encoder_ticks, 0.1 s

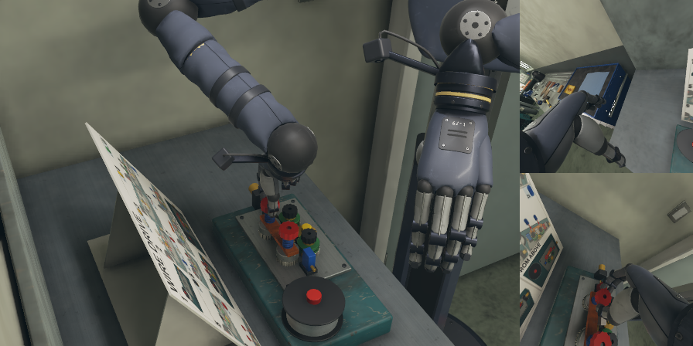R joints 47 64 -86 119 -103 99 37, 253 -323 1004, 0 0 -100, -93 -37 0, 26, tips 15 26 124, 24 68 125, 7 67 125, -10 40 60, -21 40 54. L joints 94 7 -94 101 -123 89 -85, 503 -78 1239, 0 0 -100, -100 0 0, 96, tips 15 12 123, 21 -106 124, 4 -106 125, -13 -107 122, -28 -104 102. Torso joints 931. Camera 1074 -126 1739, -76 -20 -62, -26 97 0
2581,2773,1064,3397,881,3174,2468,26,15,26,124,24,68,125,7,67,125,-10,40,60,-21,40,54,3120,2132,981,3202,644,3062,1086,96,15,12,123,21,-106,124,4,-106,125,-13,-107,122,-28,-104,102,931

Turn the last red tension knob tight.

2550,2831,1120,3351,1019,3057,2624,11,17,45,119,23,59,123,6,59,122,-10,41,57,-21,41,52,3120,2132,981,3205,643,3063,1088,96,15,12,123,21,-106,124,4,-106,125,-13,-107,122,-28,-104,102,931
